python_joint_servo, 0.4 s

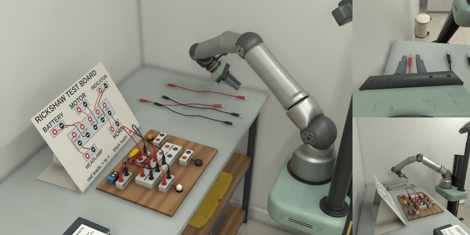R joints 23 54 -8 68 -25 100 -37, 447 -341 67, -77 -15 -62, -19 98 0, 24. Torso joints 440. Camera -100 1265 1048, 39 -73 -56, -89 -46 -2
arm.servo_j([0.408, 0.949, -0.146, 1.181, -0.441, 1.738, -0.639])
arm.gripper.move(0.024)
torso.move(0.440)

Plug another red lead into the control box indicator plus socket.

arm.servo_j([0.416, 0.995, -0.158, 1.143, -0.452, 1.757, -0.639])
